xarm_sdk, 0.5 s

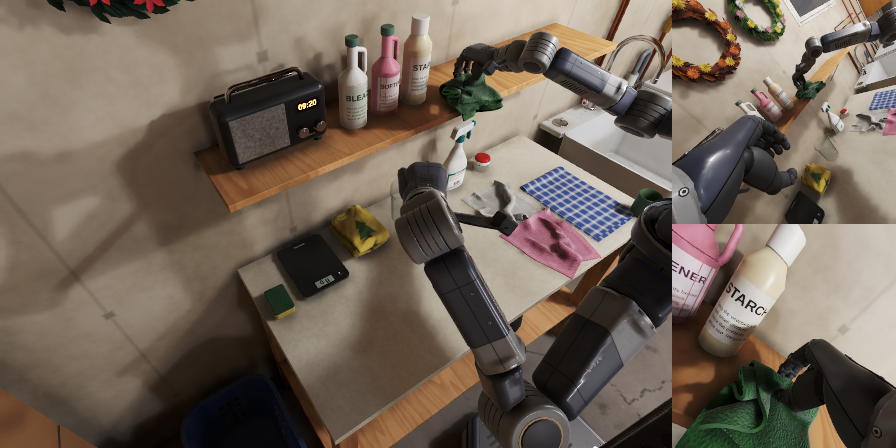R 754 -58 515, 45 0 -89, 89 0 45, 10, tips 10 32 125, 22 56 125, 4 59 126, -13 52 122, -27 52 110. L 404 369 551, 36 -30 -88, -68 57 -47, 29, tips 15 -25 124, 21 -68 125, 4 -69 125, -13 -68 122, -27 -71 109. Base. Camera 25 773 1055, 61 -34 -72, -53 -85 -5
right.set_servo_cartesian([753.7, -58.2, 514.9, 153.2, 0.0, 89.7])
right.set_gripper_position(90)
right.move_thumb(10.3, 32.0, 125.1)
right.move_index(21.5, 55.9, 125.2)
right.move_middle(4.3, 58.6, 126.3)
right.move_ring(-12.8, 52.4, 121.7)
right.move_little(-27.5, 52.4, 109.6)
left.set_servo_cartesian([404.5, 369.0, 551.4, -151.9, 0.0, -130.1])
left.set_gripper_position(255)
left.move_thumb(14.6, -24.7, 124.3)
left.move_index(21.1, -68.1, 125.1)
left.move_middle(3.8, -68.9, 124.9)
left.move_ring(-12.6, -68.5, 121.7)
left.move_little(-27.5, -70.8, 108.9)
base.move(0.0, 0.0, 0.0)

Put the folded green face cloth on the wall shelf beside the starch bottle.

right.set_servo_cartesian([793.8, -58.7, 507.6, 152.8, -0.1, 89.7])
right.set_gripper_position(4)
right.move_thumb(15.5, 48.9, 120.4)
right.move_index(20.8, 49.1, 123.0)
right.move_middle(4.0, 52.1, 123.6)
right.move_ring(-12.4, 51.3, 120.9)
left.set_servo_cartesian([404.3, 368.9, 551.5, -151.9, 0.0, -130.1])
left.set_gripper_position(256)
left.move_thumb(14.5, -24.4, 124.5)
left.move_index(21.1, -68.1, 124.9)
left.move_middle(3.8, -69.4, 125.5)
left.move_ring(-12.6, -68.6, 121.7)
left.move_little(-27.3, -70.7, 108.7)
base.move(0.0, -0.1, 0.0)
